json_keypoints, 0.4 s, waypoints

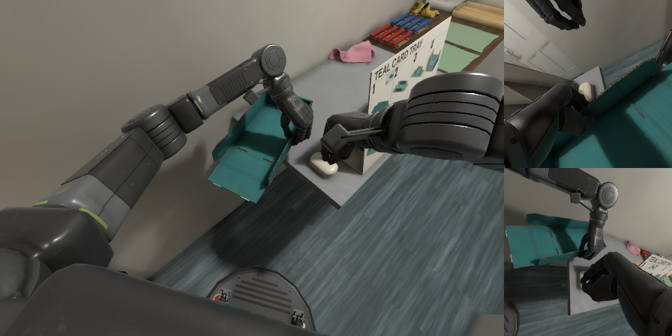R 385 -73 993, -1 0 -100, 91 42 0, 0, tips 14 43 123, 22 52 125, 4 52 125, -13 51 122, -27 53 109. L 524 10 877, 0 0 -100, 34 94 0, 0, tips 15 -43 122, 21 -55 125, 3 -54 123, -13 -54 122, -27 -54 109. Base. Head 14 52. Camera 99 17 1336, 54 15 -83, 24 -97 -2
{"right": {"points": [385.6, -73.6, 1113.0, 375.8, -77.6, 993.1, 394.0, -69.2, 993.0], "thumb": [14.2, 43.1, 123.3], "index": [22.2, 51.9, 125.4], "middle": [3.8, 51.9, 125.1], "ring": [-12.8, 50.7, 121.9], "little": [-27.4, 53.3, 109.5]}, "left": {"points": [524.1, 9.8, 997.2, 527.1, 18.9, 877.1, 520.3, 0.1, 877.2], "thumb": [15.3, -43.1, 122.2], "index": [21.3, -55.1, 124.7], "middle": [2.6, -54.2, 123.3], "ring": [-13.1, -53.7, 121.7], "little": [-27.0, -53.7, 109.2]}, "base": [0.0, 0.0, 0.000], "head": [0.245, 0.909]}

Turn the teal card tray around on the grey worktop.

{"right": {"points": [385.5, -73.6, 1113.1, 375.8, -77.5, 993.1, 394.0, -69.1, 993.0], "thumb": [15.1, 45.8, 123.0], "index": [21.4, 50.0, 124.7], "middle": [3.9, 51.8, 125.1], "ring": [-12.4, 51.3, 121.5], "little": [-27.4, 53.5, 109.5]}, "left": {"points": [522.9, 14.0, 975.0, 528.9, 22.7, 855.1, 517.2, 6.5, 855.0], "thumb": [16.6, -72.9, 105.7], "index": [19.3, -32.7, 112.8], "middle": [4.9, -44.4, 117.4], "ring": [-12.7, -52.1, 120.8], "little": [-27.1, -53.6, 109.2]}, "base": [0.0, 0.0, 0.001]}
